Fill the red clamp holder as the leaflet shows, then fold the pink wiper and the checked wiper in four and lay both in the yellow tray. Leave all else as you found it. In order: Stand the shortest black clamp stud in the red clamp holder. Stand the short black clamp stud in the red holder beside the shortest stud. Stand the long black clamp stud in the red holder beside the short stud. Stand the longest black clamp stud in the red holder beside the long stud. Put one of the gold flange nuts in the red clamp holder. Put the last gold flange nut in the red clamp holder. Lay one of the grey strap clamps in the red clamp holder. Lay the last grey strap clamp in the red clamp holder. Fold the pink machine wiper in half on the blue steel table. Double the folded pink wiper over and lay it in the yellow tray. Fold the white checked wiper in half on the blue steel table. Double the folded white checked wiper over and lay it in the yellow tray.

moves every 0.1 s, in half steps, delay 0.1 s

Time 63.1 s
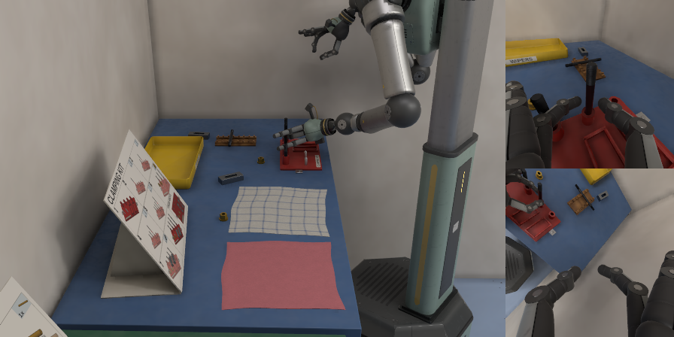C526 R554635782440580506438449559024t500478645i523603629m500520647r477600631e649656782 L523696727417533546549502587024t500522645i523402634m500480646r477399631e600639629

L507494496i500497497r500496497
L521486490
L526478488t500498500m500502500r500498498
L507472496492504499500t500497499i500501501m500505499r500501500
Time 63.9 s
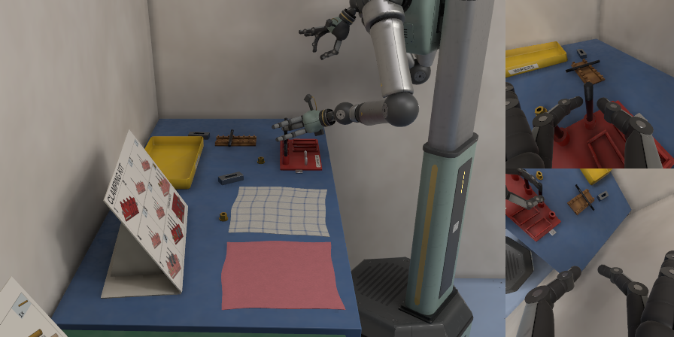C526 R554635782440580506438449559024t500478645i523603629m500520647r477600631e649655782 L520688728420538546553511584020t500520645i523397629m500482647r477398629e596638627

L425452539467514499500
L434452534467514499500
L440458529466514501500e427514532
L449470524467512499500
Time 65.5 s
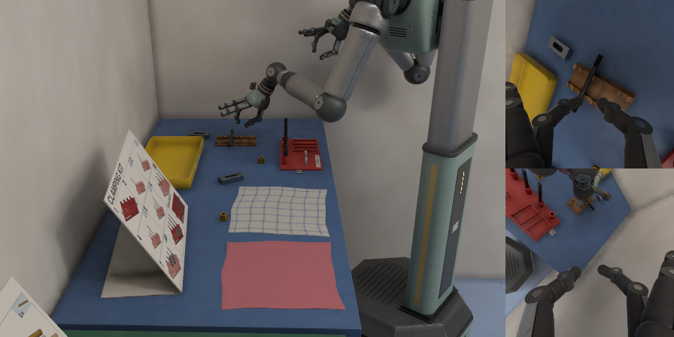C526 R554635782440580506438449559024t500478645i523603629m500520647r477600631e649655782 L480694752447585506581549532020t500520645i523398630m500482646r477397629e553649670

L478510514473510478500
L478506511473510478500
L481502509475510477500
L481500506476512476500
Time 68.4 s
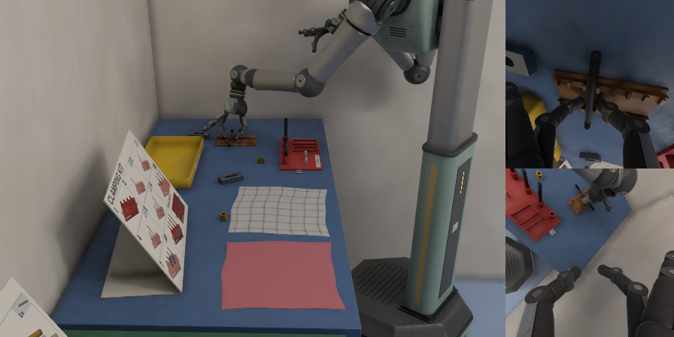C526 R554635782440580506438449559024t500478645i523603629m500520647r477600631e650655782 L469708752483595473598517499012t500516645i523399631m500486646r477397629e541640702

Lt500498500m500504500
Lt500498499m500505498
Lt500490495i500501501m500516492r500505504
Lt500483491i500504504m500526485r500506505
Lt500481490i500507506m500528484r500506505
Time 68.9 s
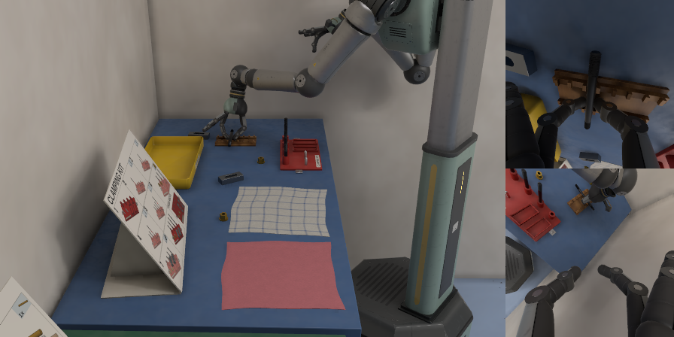C526 R554635782440580506438449559024t500478645i523603629m500520647r477600631e649655782 L469708752483595473598518499007t500514644i523399631m500489646r477398630e541640702

Li500508506r500506505
Li500506505r500506505
Li500506504r500507505
Li500506504r500507504
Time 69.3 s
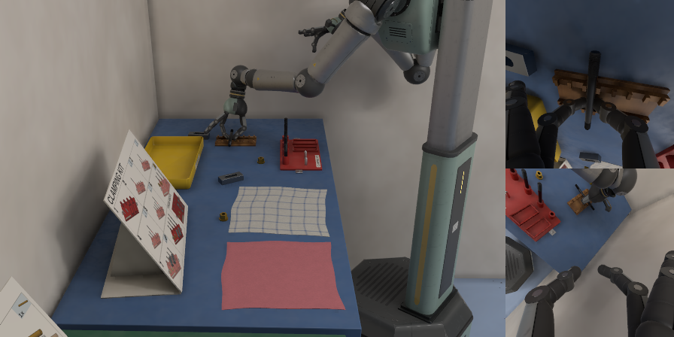C526 R554635782440580506437449559024t500478645i523603629m500520647r477600631e649655782 L469708752483595473598518499005t500513644i523407637m500490645r477406636e541640702

L503492500r500507504
L503472500i500505503r500507504
L504450499503498503500r500507504
L517452498516490515500
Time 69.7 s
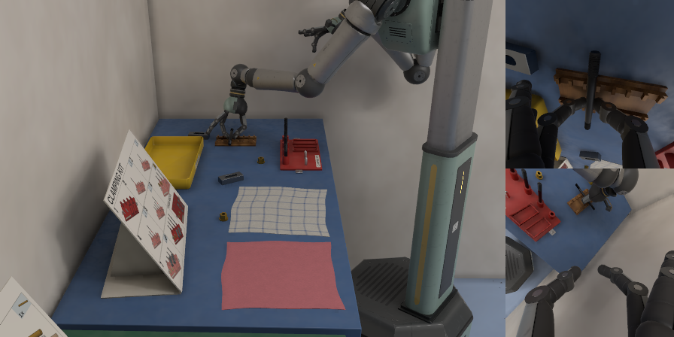C526 R554635782440580506437449559024t500478645i523603629m500520647r477600631e650655782 L469706752483595473598518499005t500513644i523413641m500490645r477414641e541640702

L534466499529480527500i500503501r500505502
L550474496539476532500
L559476494543476531500i500503501m500527485r500503501
L565476489548476530500i500504502
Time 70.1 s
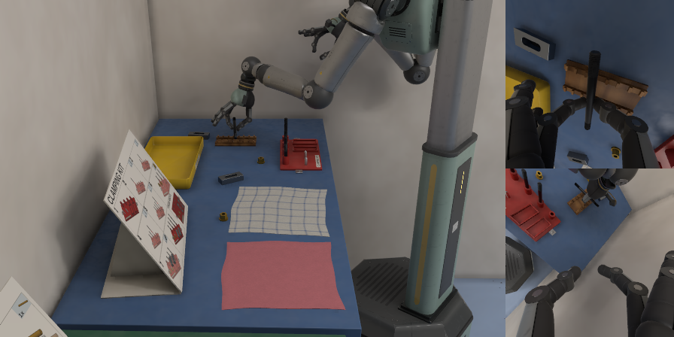C526 R554635782440580506437449559024t500478645i523603629m500520647r477600631e650655782 L475697752469594489593533516005t500513643i523417643m500490645r477421644e549648688

L563472484550480530500i500505502
L567468479551482527500e581512395
L570464471551482527500e578500392
L572464464551482527500
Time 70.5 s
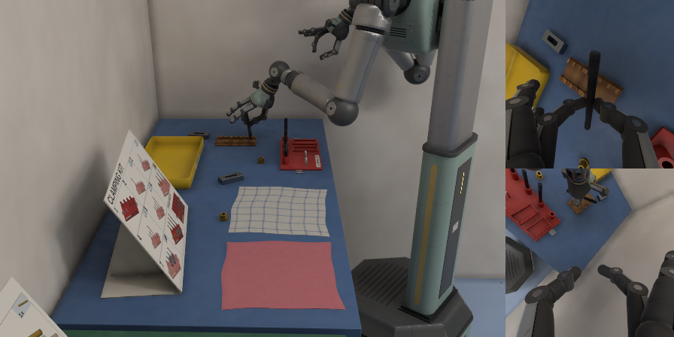C526 R554635782440580506437449559024t500478645i523603629m500520647r477600631e649655782 L488691749448584516580541545005t500513643i523422645m500490645r477422645e566653665

L574464460551480527500
L570464465551478525500
L570466476552478523500e586474443
L567470495552480521500e575478464
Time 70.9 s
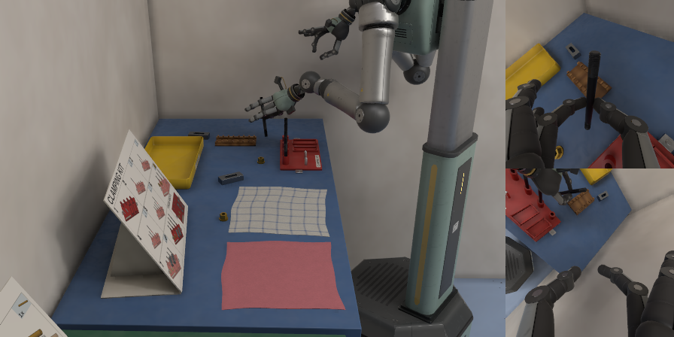C526 R554635782440580506437449559024t500478645i523603629m500520647r477600631e649656782 L503683741429561536563532570005t500513643i523423645m500490645r477422645e586649644

L566474511554484516500
L558484518550488515500
L550498515540492513500
L531518508524496506500
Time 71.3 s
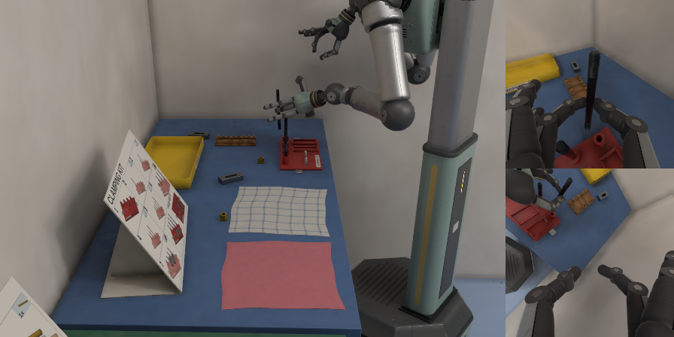C526 R554635782440580506437449559024t500478645i523603629m500520647r477600631e649655782 L517677742418535545551508586005t500513643i523423645m500490645r477422645e601645639

L514532504510498502500
L504524502
hold
L502498499
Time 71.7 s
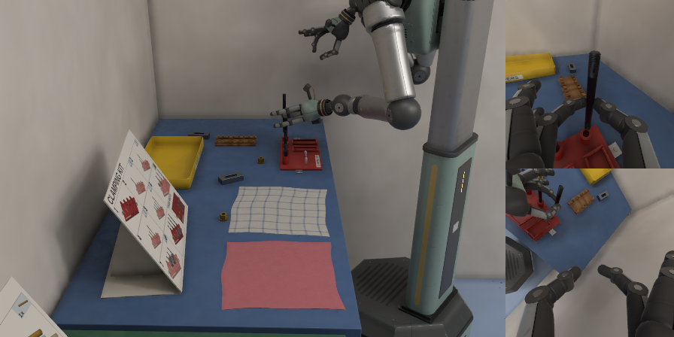C526 R554635782440580506438449559024t500478645i523603629m500520647r477600631e649655782 L521682743416528547549500587005t500513643i523423645m500490645r477422645e604645640

hold
hold
L503500497
L506504495
L509506495500500503500
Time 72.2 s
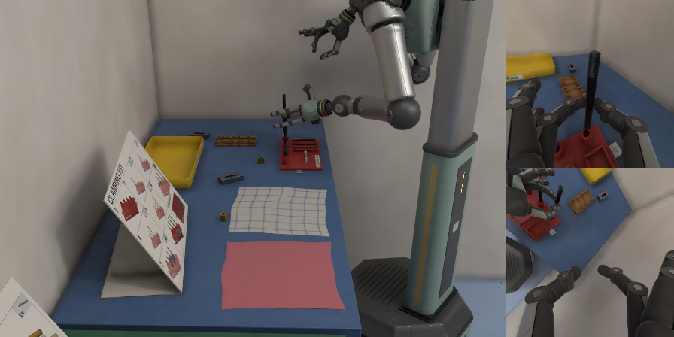C526 R554635782440580506437449559024t500478645i523603629m500520647r477600631e649655782 L521682743416528547549500587005t500513643i523423645m500490645r477422645e604645640

L509506495
L507504496
L506504498501500502500
L506506498
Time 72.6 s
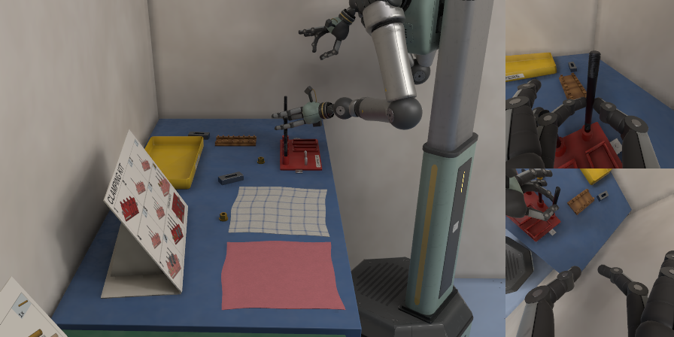C526 R554635782440580506438449559024t500478645i523603629m500520647r477600631e649655782 L522684742416527547549501587005t500513643i523423645m500490645r477422645e605645639

L503506497
L502506499
L502506499
L503506500
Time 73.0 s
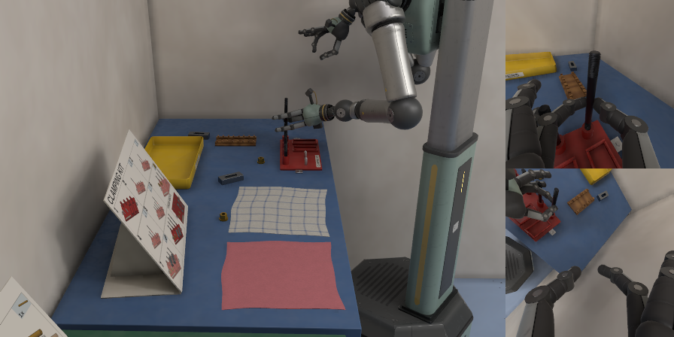C526 R554635782440580506437449559024t500478645i523603629m500520647r477600631e649655782 L522685742416526547549501587005t500513643i523423645m500490645r477422645e605645640

L503508500
L503508500
L502510499
L502510499
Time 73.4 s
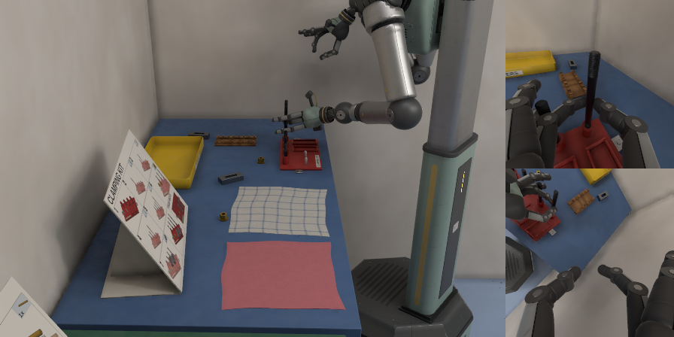C526 R554635782440580506438449559024t500478645i523603629m500520647r477600631e649655782 L522688742416526547549501587005t500513643i523423645m500490645r477422645e605645640

L502508499
L503508500
L504510499
L504510499
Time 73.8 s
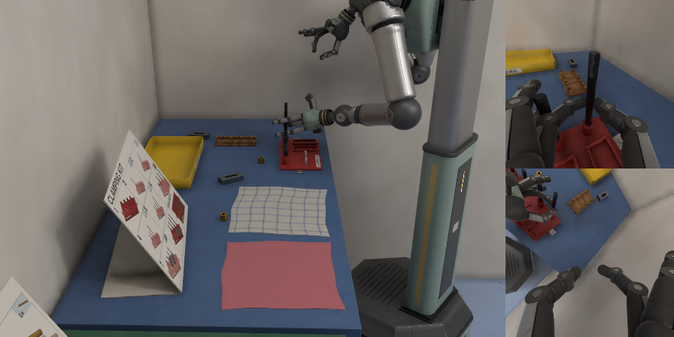C526 R554635782440580506438449559024t500478645i523603629m500520647r477600631e649655782 L522690742416526547549501587005t500513643i523423645m500490645r477422645e605645641

L502508499
L502508499
hold
hold
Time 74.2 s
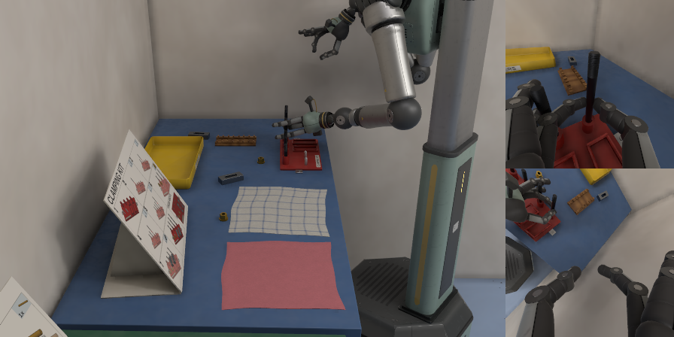C526 R554635782440580506438449559024t500478645i523603629m500520647r477600631e649655782 L522693742416526547549501587005t500513643i523423645m500490645r477422645e605646642

Lt500484492m500525487
Lt500492497m500512495
Lt500501500m500501500
Lm500499500
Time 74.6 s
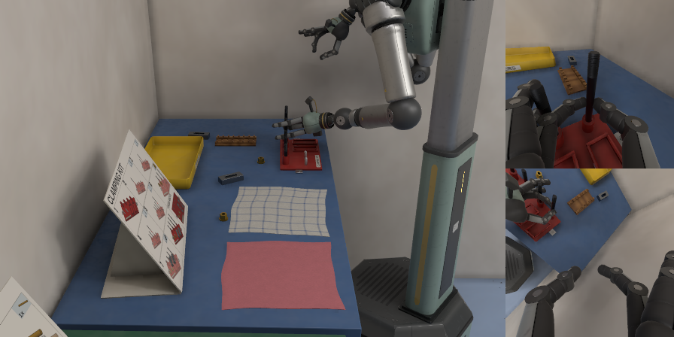C526 R554635782440580506438449559024t500478645i523603629m500520647r477600631e649655782 L522693742416526547549500587006t500513644i523423645m500489646r477422645e605646642

hold
Lt500500499m500500499
Lt500502499m500499499
Lt500505500i500496498m500495500r500496498
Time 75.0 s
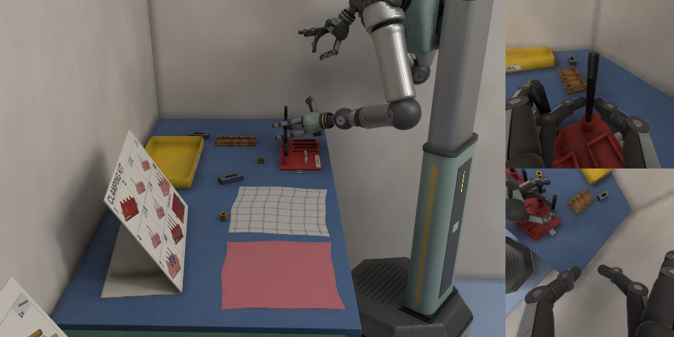C526 R554635782440580506437449559024t500478645i523603629m500520647r477600631e649655782 L522693742416526547549501587010t500515644i523422645m500487646r477422645e605646642

Lt500507501i500486492m500493501r500487493
Li500483491m500493501r500486492
Lt500503501i500486491m500495501r500486492
Li500489492m500498501r500489492
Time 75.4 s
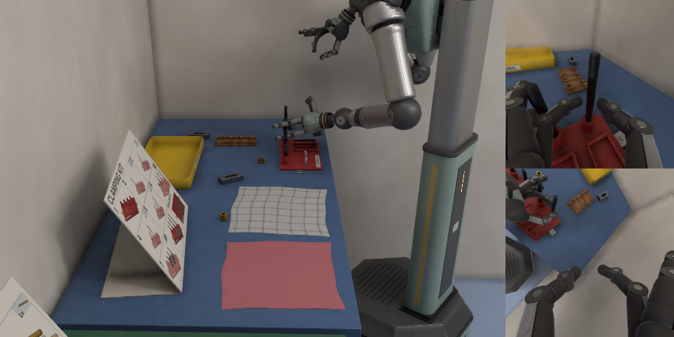C526 R554635782440580506438449559024t500478645i523603629m500520647r477600631e649655782 L522693742416526547549501587022t500521644i523408638m500481646r477410639e605646642

Li500492493r500490492
L504498499r500495495
Li500496497r500496497
L515490492
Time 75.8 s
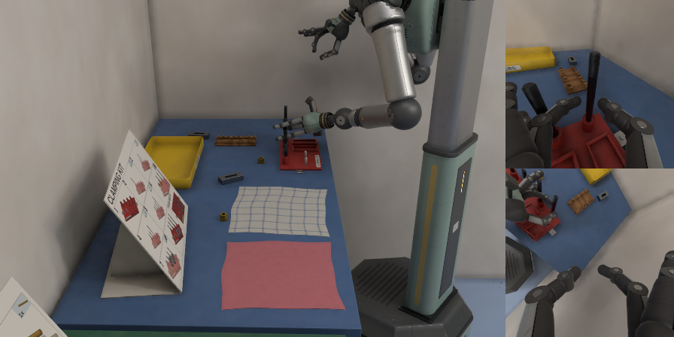C526 R554635782440580506438449559024t500478645i523603629m500520647r477600631e649655782 L523693742416526547549501587024t500521645i523399630m500480647r477403634e605646642

L528480486t500501501i500499499
L521472490490502504500t500505500m500496499r500496496
L498466504478504508500m500496500r500496496e490502498
L470462524465506512500t500504500e473516518
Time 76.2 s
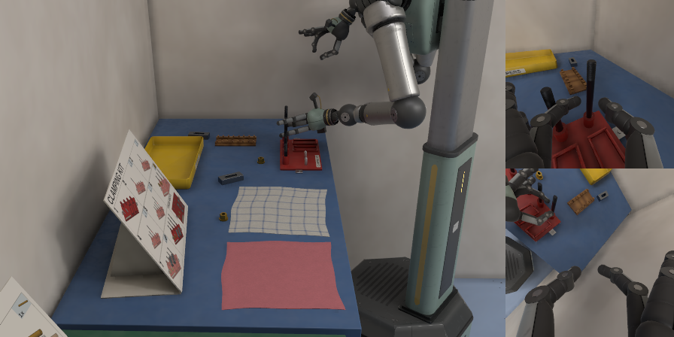C526 R554635782440580506438449559024t500478645i523603629m500520647r477600631e649655782 L526688740416527546550506587027t500523645i523398629m500478647r477401632e607644639

L448456540454510514500m500498500r500497498
L437452550448514514500
L437448555445518513500r500496497
L440444553445520513500r500498498
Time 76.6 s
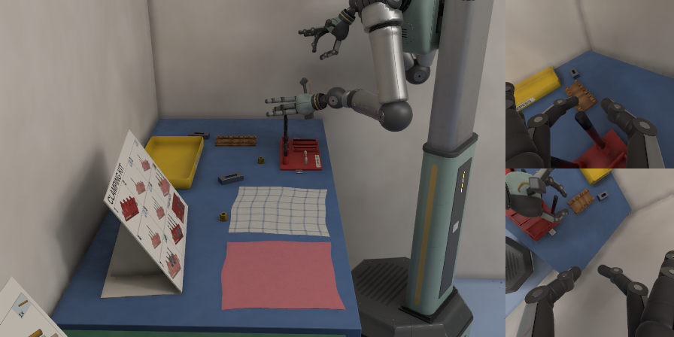C526 R554635782440580506438449559024t500478645i523603629m500520647r477600631e649655782 L514679749416535543554540574032t500526645i523398629m500476647r477399631e599649646

L449446545447524512500
L457454535450526509500e437516550
L460464524450524507500r500498498e436512545
L464486505456520501500r500497497
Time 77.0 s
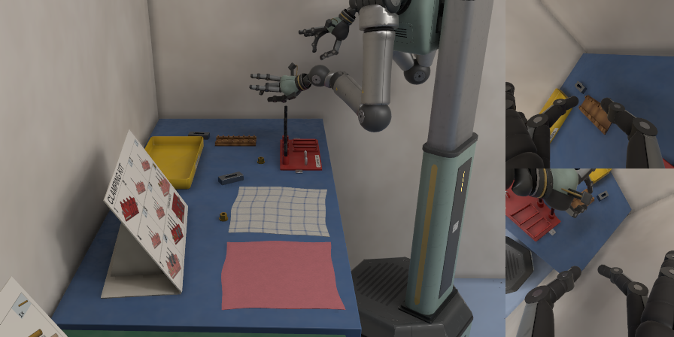C526 R554635782440580506438449559024t500478645i523603629m500520647r477600631e649655782 L503669758420545541560568542032t500526645i523398629m500476646r477400631e587654658

L468508485462514496500
L471528467460512490500
L472540456454514484500
L477536456453520480500
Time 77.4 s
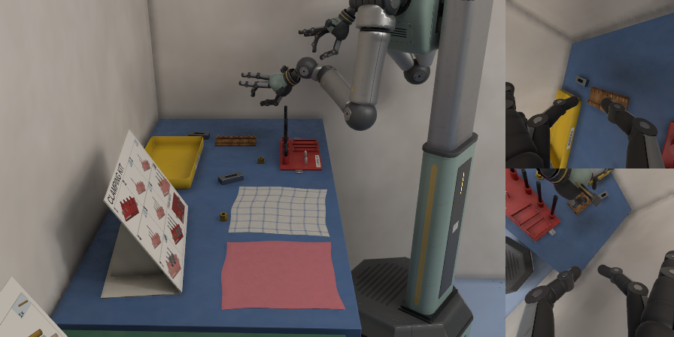C526 R554635782440580506438449559024t500478645i523603629m500520647r477600631e649655782 L495672754427561533567574512032t500526645i523398629m500476646r477400631e577654662

L486526462454524474500
L495518464455528473500
L500514457455530473500
L506516449455532473500
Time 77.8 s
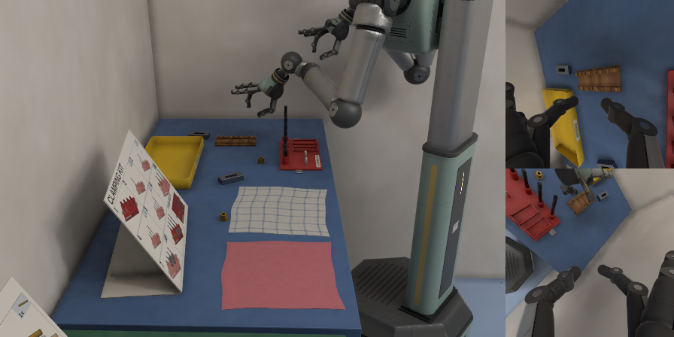C526 R554635782440580506437449559024t500478645i523603629m500520647r477600631e649655782 L493679745446582520577557474032t500526645i523398629m500476646r477400631e565652662

L512520444459532475500
L515528439462536475500
L514534437466540474500
L506532431471544473500
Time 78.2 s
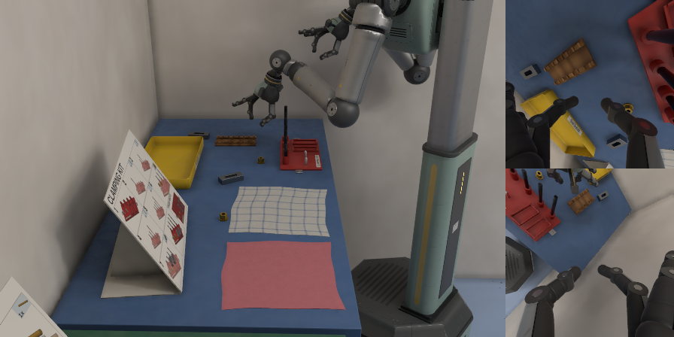C526 R554635782440580506437449559024t500478645i523603629m500520647r477600631e649655782 L495685732466594504574529440032t500526645i523398629m500476646r477400631e563651661

L501528425478548472500
L500526421486550472500
L504528417493550471500
L509526428497542476500
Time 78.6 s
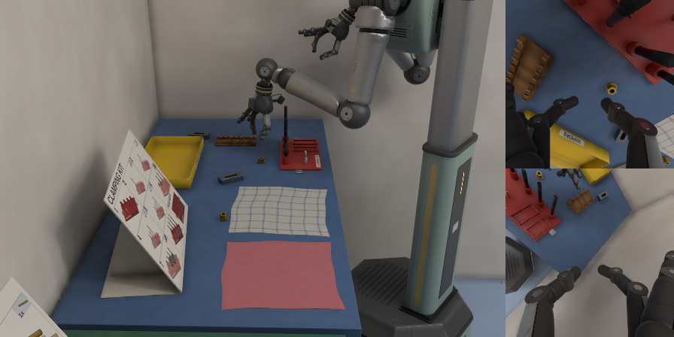C526 R554635782440580506437449559024t500478645i523603629m500520647r477600631e649655782 L496692715488599499551505414032t500526645i523398629m500476646r477400631e573655667

L514520446500532482500
L512512468501520489500
hold
L502498499
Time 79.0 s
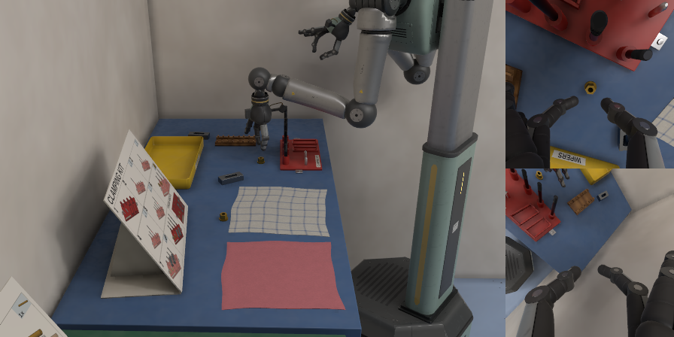C526 R554635782440580506437449559024t500478645i523603629m500520647r477600631e649655782 L498696705500600501532500405032t500526645i523398629m500476646r477400631e579656673

hold
hold
hold
L503502500
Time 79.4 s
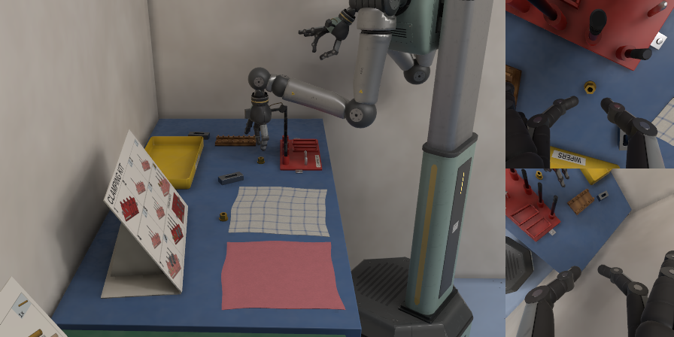C526 R554635782440580506437449559024t500478645i523603629m500520647r477600631e649655782 L498696705500600500532500405032t500526645i523398629m500476646r477400631e579656672

L502516499
L502532499498498501500
L500538500
L503538500
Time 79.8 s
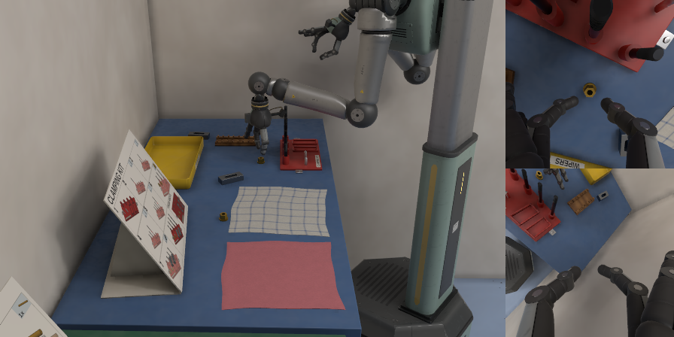C526 R554635782440580506437449559024t500478645i523603629m500520647r477600631e649655782 L498701705500600499533499406032t500526645i523398629m500476646r477400631e580656673

L503532500
L503528500
L501518502
hold
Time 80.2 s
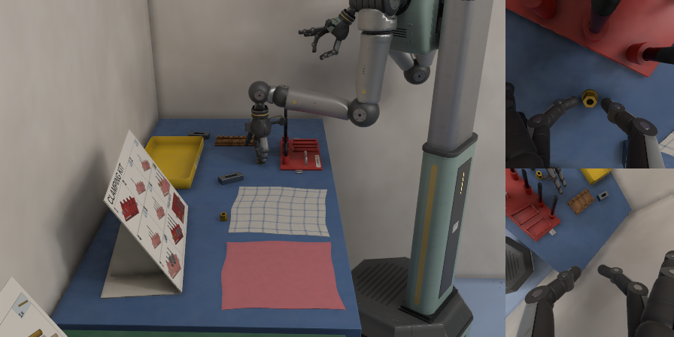C526 R554635782440580506438449559024t500478645i523603629m500520647r477600631e649655782 L498708705500600499533499406032t500526645i523398629m500476646r477400631e582657676

L502500499
Lt500498500m500502500r500498498
Lt500495500m500505500
L503498500
